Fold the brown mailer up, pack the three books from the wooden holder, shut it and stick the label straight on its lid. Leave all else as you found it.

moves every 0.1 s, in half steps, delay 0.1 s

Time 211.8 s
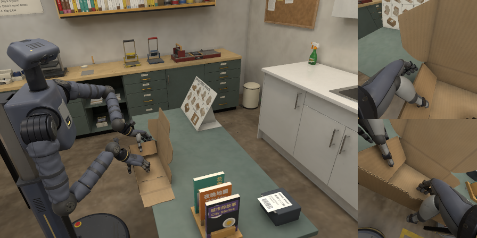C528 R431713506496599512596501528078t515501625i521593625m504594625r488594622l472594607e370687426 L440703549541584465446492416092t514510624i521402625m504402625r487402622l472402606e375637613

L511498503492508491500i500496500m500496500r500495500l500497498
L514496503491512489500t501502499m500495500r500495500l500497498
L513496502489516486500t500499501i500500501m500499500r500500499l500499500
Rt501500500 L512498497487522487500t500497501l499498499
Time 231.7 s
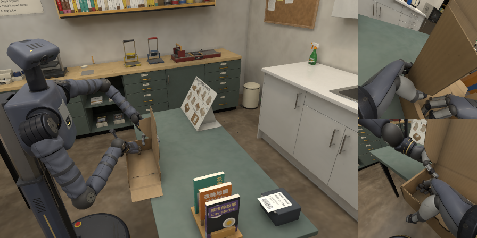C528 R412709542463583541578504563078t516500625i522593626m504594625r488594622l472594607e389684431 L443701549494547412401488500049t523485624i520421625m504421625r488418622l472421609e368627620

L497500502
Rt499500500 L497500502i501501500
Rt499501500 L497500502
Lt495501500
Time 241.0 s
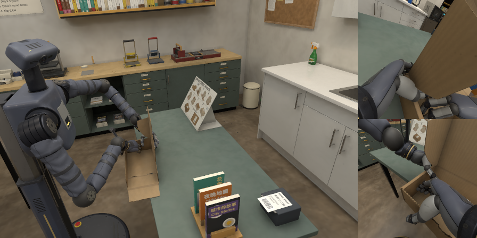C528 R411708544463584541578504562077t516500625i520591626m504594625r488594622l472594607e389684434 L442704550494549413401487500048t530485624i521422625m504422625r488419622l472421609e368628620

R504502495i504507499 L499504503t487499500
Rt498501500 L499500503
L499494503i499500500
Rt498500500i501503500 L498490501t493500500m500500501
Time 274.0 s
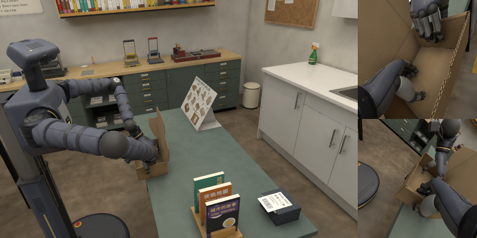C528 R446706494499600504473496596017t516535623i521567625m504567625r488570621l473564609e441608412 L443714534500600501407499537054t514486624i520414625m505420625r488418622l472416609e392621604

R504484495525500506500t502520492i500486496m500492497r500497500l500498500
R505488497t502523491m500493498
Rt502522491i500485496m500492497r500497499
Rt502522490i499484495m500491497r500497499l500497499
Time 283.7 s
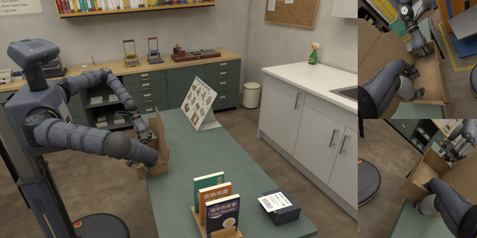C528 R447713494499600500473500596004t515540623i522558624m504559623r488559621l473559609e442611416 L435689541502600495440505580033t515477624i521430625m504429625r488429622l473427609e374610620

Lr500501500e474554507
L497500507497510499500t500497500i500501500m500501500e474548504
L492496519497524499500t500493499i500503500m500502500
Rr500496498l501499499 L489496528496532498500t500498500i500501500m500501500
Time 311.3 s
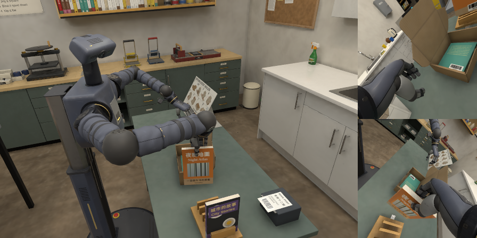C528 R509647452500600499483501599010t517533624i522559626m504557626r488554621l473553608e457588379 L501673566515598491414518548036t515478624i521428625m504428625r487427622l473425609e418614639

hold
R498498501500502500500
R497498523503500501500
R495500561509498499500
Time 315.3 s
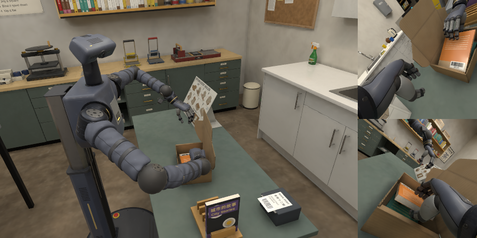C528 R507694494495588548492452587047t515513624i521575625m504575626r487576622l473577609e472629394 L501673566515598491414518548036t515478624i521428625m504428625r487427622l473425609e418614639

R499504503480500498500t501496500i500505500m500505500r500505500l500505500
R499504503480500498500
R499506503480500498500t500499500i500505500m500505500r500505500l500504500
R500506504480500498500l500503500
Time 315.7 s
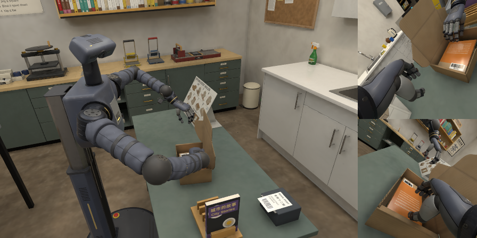C528 R507696494497594535492465593057t515509624i521580625m504581626r487581622l473583609e476622397 L501673566515598491414518548036t515478624i521428625m504428625r487427622l473425609e418614639

R499506503480500498500t500498500i500505500m500505500r500505500l500505500
R500504500476500498500
R500480493478500499500t500504500i500498500m500498500r500497500l500497500
R501438486t500513499i500492499m500495499
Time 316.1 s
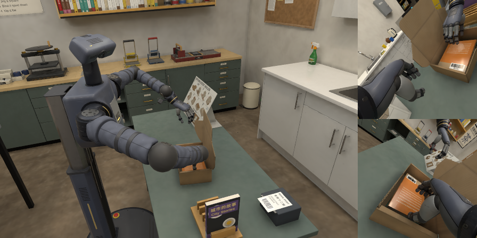C528 R507697494498598519491480598063t515507624i521586626m504586626r487586622l472589609e482612403 L501673566515598491414518548036t515478624i521428625m504428625r487427622l473425609e418614639

R504416467495498499500t501521498i499488499m500493499r500494500l500494500
R507420442496494498500t500502500i500498500m500497500r500497500l500499500
R511430426496492500500t500500501i500499500r500497500l500497500
R513436420496492500500t499493501i500502501m500498501
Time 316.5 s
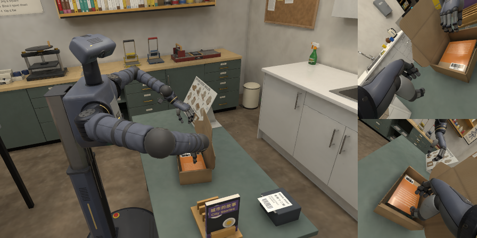C528 R508683487499599513489487599040t516523623i521576625m504580625r487581622l473583610e479599398 L501673566515598491414518548036t515478624i521428625m504428625r487427622l473425609e418614639

R514438419496490500500t500501500i500499500m501500500r500497500l500497500
R513440420495490499500t500499500m500497500
R514442419493490500500t500502500m500499500l500499500
R516448414493492500500t500506499i500497500m500498500
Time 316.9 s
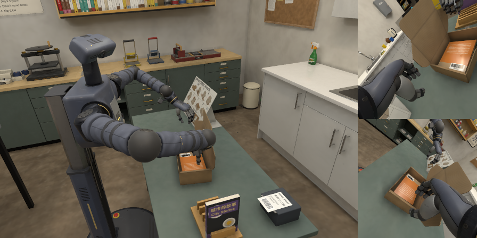C528 R511669469499599510483490598045t515518624i521577625m504579625r487578622l473580610e469593388 L501673566515598491414518548036t515478624i521428625m504428625r487427622l473425609e418614639

R522460408496492500500t500499500i500499500m500498500
R527474405496492500500
R528484404496494500500m500499500
R530488403496494500500
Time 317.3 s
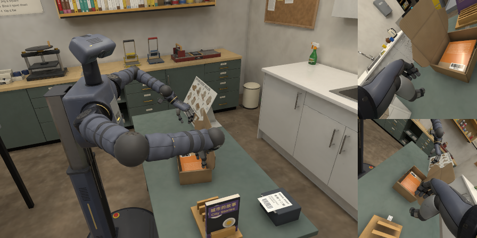C528 R515660450499600506477494597042t515519624i521576625m504576625r487577622l473579610e462592382 L501673566515598491414518548036t515478624i521428625m504428625r487427622l473425609e418614639

R529488401496494500500
R527488402496494500500
R527490402496494500500
R527490402496494500500
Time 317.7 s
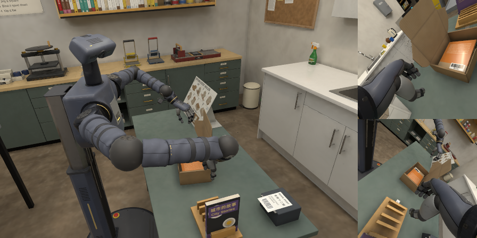C528 R522657429499600504473496596043t515517624i521576625m504576625r487577622l473579610e460594380 L501673566515598491414518548036t515478624i521428625m504428625r487427622l473425609e418614639

R527492402495492499500
R522500401495492499500
R514504422496494500500
R506502464
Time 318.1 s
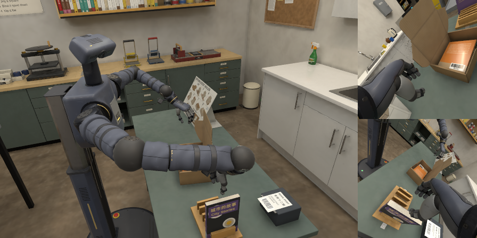C528 R527656407500600501468499595043t515517624i521576625m504576625r487577622l473579610e462595382 L501673566515598491414518548036t515478624i521428625m504428625r487427622l473425609e418614639

R503502493497498499500
hold
hold
R500520500t500503500i500499500m500499500r500497500l500497500
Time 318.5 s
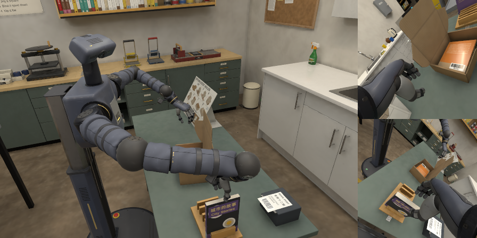C528 R528656402500600500466500594043t515517624i521576625m504576625r487577622l473579610e464596383 L501673566515598491414518548036t515478624i521428625m504428625r487427622l473425609e418614639

R501540497500498500500t501509499i500496500m500497500r500495500l500495500
R501550497t500502500i500499500m500499500
R500548500500498500500t500510498i500495499m500496499r500496500l500496500
R499542503t499501500i500498500m500497500l500498500
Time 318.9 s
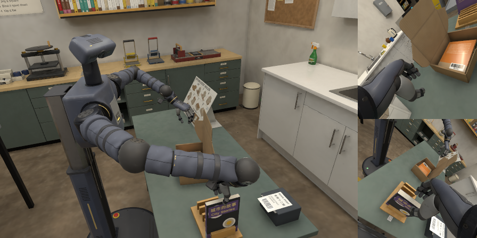C528 R528663402500600500466500594036t516523624i521573625m504574625r488573622l473575610e465598383 L501673566515598491414518548036t515478624i521428625m504428625r487427622l473425609e418614639

R501532502t500506499i500497500m500498500l500498500
R500518500t501515497i500492499m500496499
Rt500500501i500499500m500499500
Rt501506499i500496499m500496499
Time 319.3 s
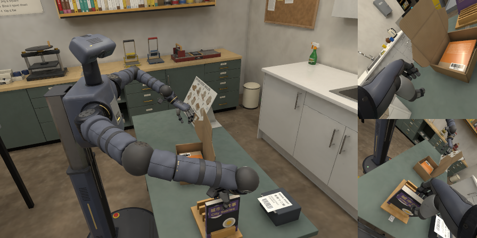C528 R528670402500600500465500594024t515530623i521569625m504571625r488571622l473573610e466601384 L501673566515598491414518548036t515478624i521428625m504428625r487427622l473425609e418614639

Rt499495502i500503501m500498501r500495500l500497500
Rt500495501i500503501m500496501r500494500l500496500
Rm500497501r500494500l500495500
Rm500495500r500494500l500495500
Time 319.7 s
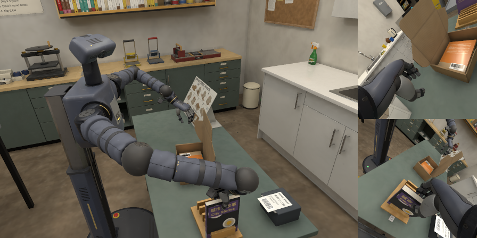C528 R528670402500600500465500594023t515530624i521569625m504567625r488567622l473570610e466601384 L501673566515598491414518548036t515478624i521428625m504428625r487427622l473425609e418614639

Rt500499500m500494500r500494500l500494500
Rm500495500r500494500l500494500
Rm500495500r500494500l500494500
Rm500494500r500494500l500494500
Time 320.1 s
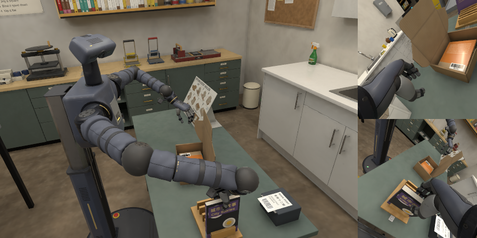C528 R528670402500600500465500594024t515527624i521570625m504561626r488560622l473563610e466601384 L501673566515598491414518548036t515478624i521428625m504428625r487427622l473425609e418614639

Rt500499500m500494500r500494499l500494500
Rm500494499r500495499l500494500
Rt500506499i500497499m500498499r500503500l500502500
Rt501519495i500491498m500497498
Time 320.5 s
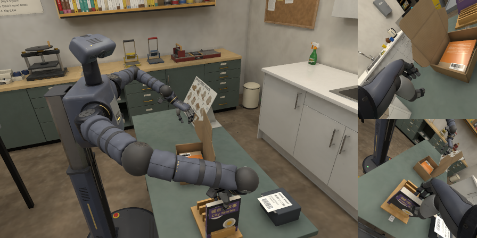C528 R528670402500600500465500594021t515526624i521570625m504555626r487553622l472555610e466601384 L501673566515598491414518548036t515478624i521428625m504428625r487427622l473425609e418614639

Rt503530489i499485496m500494496
Rt503529489i499486496m501489494
Ri500490497m501483492r501493497l500499500
Rm501482492r501492497l500498500
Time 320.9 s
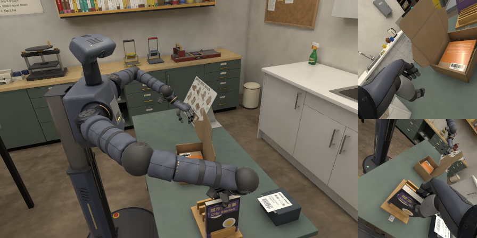C528 R528670402500600500465500594010t516534623i520561623m504558626r487558622l472559610e466601384 L501673566515598491414518548036t515478624i521428625m504428625r487427622l473425609e418614639

Rt503526490i500490497m502482492l500497500
Rt503527489
R500492500
R499460498
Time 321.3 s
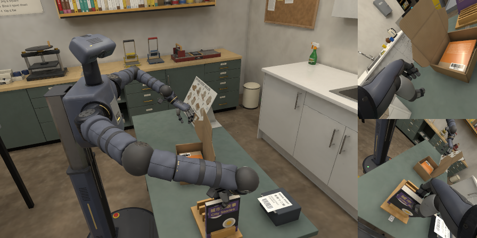C528 R528670402500600500465500593010t517533624i521559623m508557627r488555622l472556610e466601384 L501673566515598491414518548036t515478624i521428625m504428625r487427622l473425609e418614639

R499420498t500528488i499493497e490466495
R498398504e491456496
R494398513500502500500
R484428540500506500500
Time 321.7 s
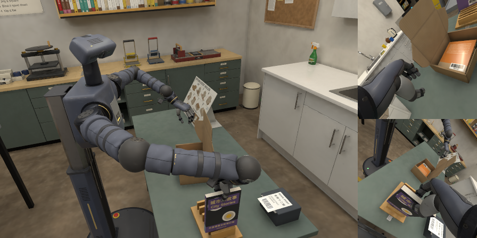C528 R528657402500600500465500594010t518532624i521558623m509556626r488554621l472556610e464596383 L501673566515598491414517548036t515478624i521428625m504428625r487427622l473425609e418614639

R475460567500508500500m496483491r500497499
R469484584500510500500
R467494592500510500500
R466500595500510500500
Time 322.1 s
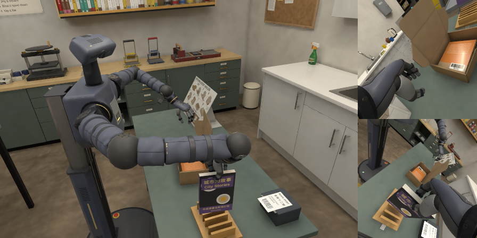C528 R523647415500600500470500595010t518533624i521559623m508556626r488553621l472556610e458591379 L501673566515598491414518548036t515478624i521428625m504428625r487427622l473425609e418614639

R466500595502510499500e487490494
R466500595503512501500
R465500593503512501500t498528488m497482490
R465500593502510499500
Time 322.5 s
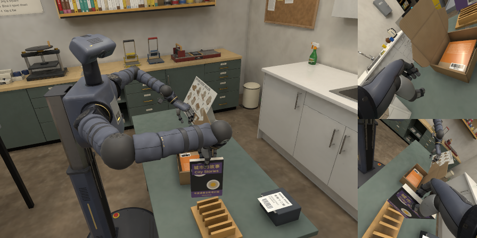C528 R516647435500600499477501597010t518533624i521559623m508556626r487553621l472556610e455590378 L501673566515598491414518548036t515478624i521428625m504428625r487427622l473425609e418614639

R466500588502510499500
R477500556t497527488i500490496m501484491r500499500
hold
R500498500
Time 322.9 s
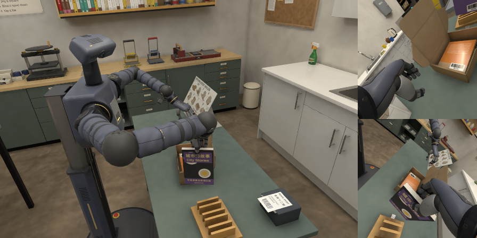C528 R509647452500600500484500599009t518533623i520560623m502555626r488552621l472556610e457588379 L501673566515598491414518548036t515478624i521428625m504428625r487427622l473425609e418614639

Rm504486493r500501500
hold
Rt496526489
R497498523503498501500m504485492r501499500
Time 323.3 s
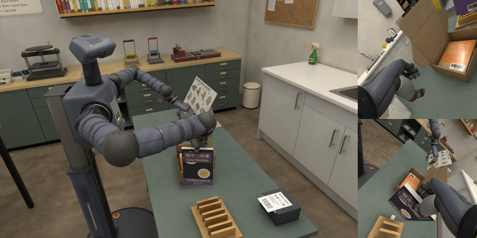C528 R509647451500600500484500599009t518534623i520561623m501555626r487553621l472556610e457588379 L501673566515598491414518548036t515478624i521428625m504428625r487427622l473425609e418614639

R495500561509496499500e528490523
R493502588512492500500
R492502598514492501500t495526489i500490497m498482490
R492502598516492500500
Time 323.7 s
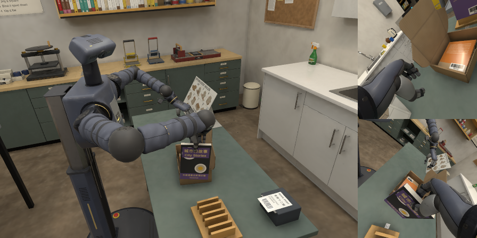C528 R508648463500600505481495598010t518533624i521560623m508556627r488554622l472556610e461587383 L501673566515598491414518548036t515478624i521428625m504428625r487427622l473425609e418614639

R490502597516492500500
R493506593519492500500
R497512588526496501500
R501518576532498502500
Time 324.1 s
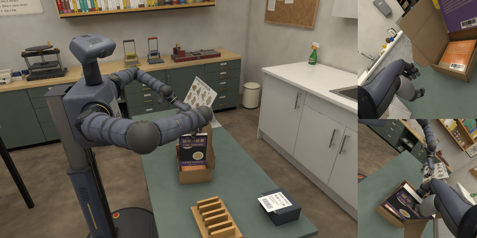C528 R507649484498599517475483595010t517533624i521560624m507556627r488554622l472556610e471589392 L501673566515598491414518548036t515478624i521428625m504428625r487427622l473425609e418614639

R503524559534500503500
R501532544536500502500t495527489i500492497m498481489
R497540537536500502500
R497550525537500503500
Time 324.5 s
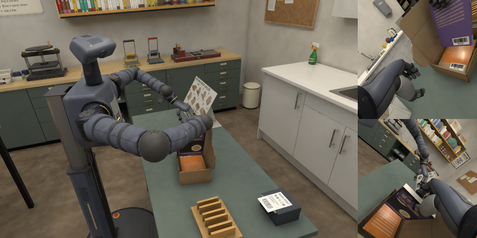C528 R507654499496592539474461588010t517533624i521560624m506556627r488554622l472556610e476601395 L501673566515598491414518548036t515478624i521428625m504428625r487427622l473425609e418614639

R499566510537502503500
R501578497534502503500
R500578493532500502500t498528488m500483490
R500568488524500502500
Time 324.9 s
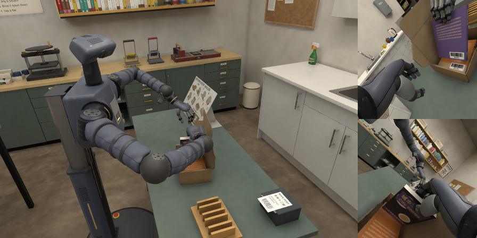C528 R506667503494579561476439576011t514532624i521560624m505556627r488554622l472556610e474622394 L501673566515598491414518548036t515478624i521428625m504428625r487427622l473425609e418614639

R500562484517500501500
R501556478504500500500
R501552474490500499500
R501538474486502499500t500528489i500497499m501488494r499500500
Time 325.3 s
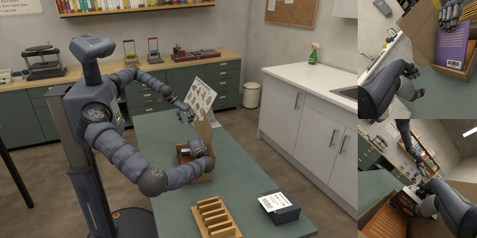C528 R507680500494570571477430567010t513530624i521558623m504554625r488553621l472556610e470635396 L501673566515598491414518548036t515478624i521428625m504428625r487427622l473425609e418614639

R501526483488504503500t500527490i500499500m501489495
R502516492491506505500t499514496i500499500m501493497r500500499
R501510495494506506500t500499500m501498499r501499500
R500510496492506507500t500498500i500500499m501499499r501501500l500502500
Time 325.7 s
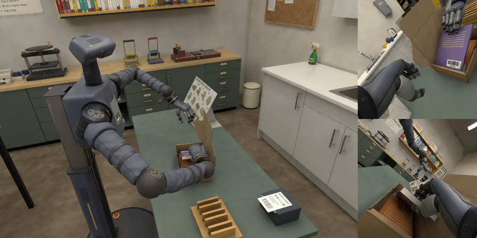C528 R507686496494574567479434572013t513530624i521559623m503557626r487554621l472556610e469635395 L501673566515598491414518548036t515478624i521428625m504428625r487427622l473425609e418614639

R500508496492508507500t500499500i500501500m500500499l500503500
R501506495494508506500
R501506495496506505500t500500499i500503500m500502500r500502500l500503500
R500506496495506503500t501498499i500508501m500509500r500511500l500507500
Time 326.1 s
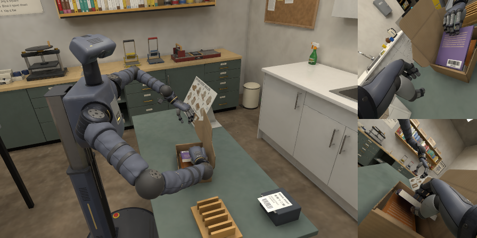C528 R507689494494576564487435575019t513524625i521559623m503557625r488555621l472559610e469635394 L501673566515598491414518548036t515478624i521428625m504428625r487427622l473425609e418614639

R500506496493506504500t502500499i500508502m501511500r500510499l499511500
R501506497493506504500t502498499i500509502m501512500r500513500l500511500
R502504499489504502500t502500499i500504501m500506500r499508500l500508499
R500504500487502501500t501498500i500505501m500505501r499508501l501507499
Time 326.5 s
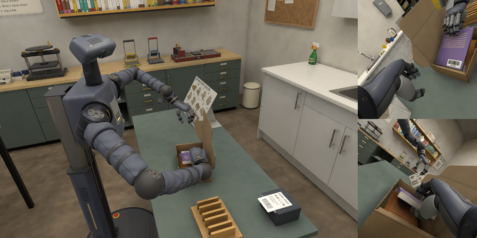C528 R507690493494579562492438578031t515522624i521568625m504568625r488566621l472569610e468634393 L501673566515598491414518548036t515478624i521428625m504428625r487427622l473425609e418614639

R499502503486500499500
R498502504483500499500t501496500i500505500m500505500r500505500l500505500
R499502503482500497500
R501502502482500497500t500495500i500505500m500505500r500505500l500505500
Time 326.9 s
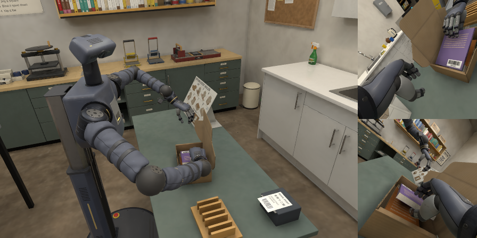C528 R507692493495585553492447585040t516518624i521573626m504574625r487574622l473576609e470629393 L501673566515598491414518548036t515478624i521428625m504428625r487427622l473425609e418614639

R499504503481500500500
R499504503481500500500t499495500i500505500m500505500r500505500l500504500e525456515
R501504502480500498500l500503500
R499504503480500498500t499495500i500505500m500505500r500505500l500504500
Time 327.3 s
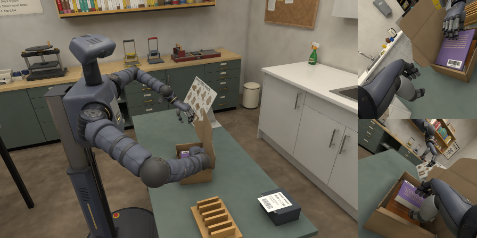C528 R507693493496591541492459591053t516511624i521579625m504579625r487579622l473582609e475622395 L501673566515598491414518548036t515478624i521428625m504428625r487427622l473425609e418614639

R498506504480500498500t500498500l500504500
R499504503478500499500t500497500i500505500m500505500r500505500l500503501
R500504500476500498500t500499500
R500480493477500497500t500505500i499498500m500499500r500497500l500497500
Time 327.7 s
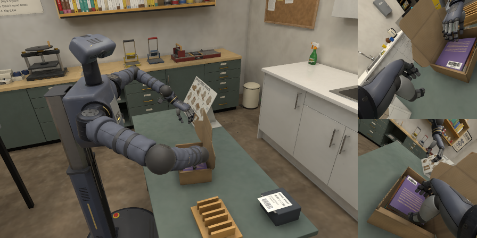C528 R507694494497596527491473596061t515508624i521584625m504584625r487585622l472587609e480613400 L501673566515598491414518548036t515478624i521428625m504428625r487427622l473425609e418614639

R500440484487502498500t500514500i499492500m500495500r500496500
R498426469497512499500t500506500i500495500r500495500
R492446449500524500500t500503500i500496500m500495500r500496500l500497499
R490470436500532500500i500499500m500499500r500495500l500495500
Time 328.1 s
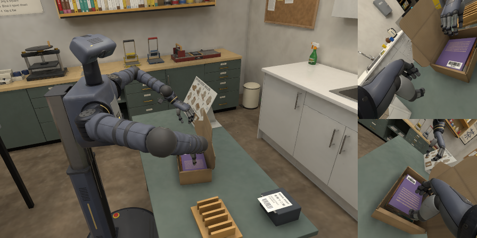C528 R507685490499599517495483598049t515516624i521580625m504582625r487582622l473584609e480599400 L501673566515598491414518548036t515478624i521428625m504428625r487427622l473425609e418614639

R489482434501536502500t500506500i500496500m500499500
R492486440501536502500t500502500m500497500r500497500l500497500
R495486445500536500500t500507499i500496499e455468464
R496488451497532499500t501513498i500492499m500494500r500498500l500498500e456480466
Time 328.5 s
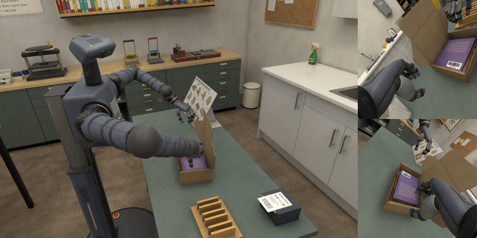C528 R506680476503598517520483596044t515519624i521576625m504579625r487577622l473579609e469590389 L501673566515598491414518548036t515478624i521428625m504428625r487427622l473425609e418614639

R501490462500528500500t500501500i500499500m500499500e463496469
R503492470500524500500t500495501m500498500e467506473
R504492479500518500500e470516474
R503496489500510500500m500499500e477534477
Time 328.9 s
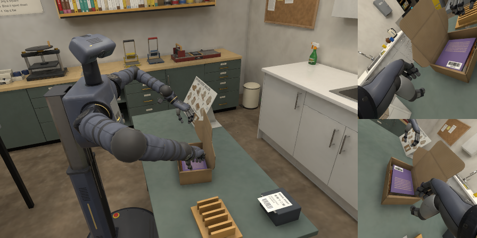C528 R506677467507598516540483590037t515523624i521573625m504575625r487575622l473577609e461589382 L501673566515598491414518548036t515478624i521428625m504428625r487427622l473425609e418614639

Re479544477
Re480548479
Re484546484
Re486542488
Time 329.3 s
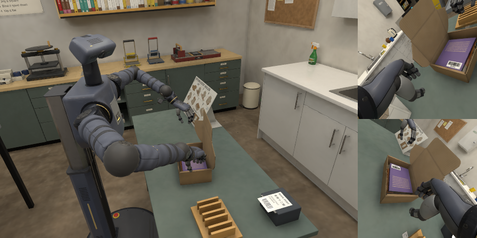C528 R506677466508598515544483588040t515519624i521574625m504574625r487575622l473577609e456597377 L501673566515598491414518548036t515478624i521428625m504428625r487427622l473425609e418614639

Re487544489
Re488544491
Re486540492 Le502500499
R501500502500500500500e483546491
